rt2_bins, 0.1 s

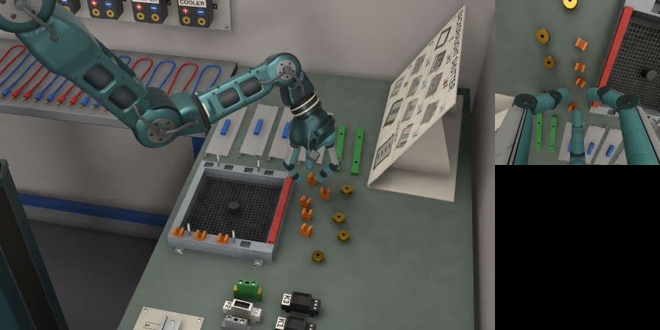R 546 100 108, 0 0 -100, -79 61 0, 31, tips 0 -23 153, 21 12 153, -21 12 153. Base. Camera 348 -906 1022, 5 75 -66, 99 -10 -4

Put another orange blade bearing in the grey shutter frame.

0 127 128 121 128 128 128 201 128 128 128 128 128 128 128 128 128 128 128 128
